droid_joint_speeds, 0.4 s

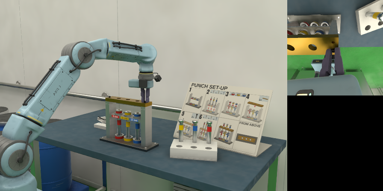R joints 6 37 -9 62 -24 98 124, 650 -110 225, 0 0 -100, 20 -98 0, 9. Torso joints 377. Base. Camera -463 -901 497, 80 58 -18, 59 -81 0

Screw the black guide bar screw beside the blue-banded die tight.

[-0.10, 0.01, -0.20, 0.00, 0.11, 0.03, 0.70, 1.00, 0.000, 0.000, 0.000, 0.000]
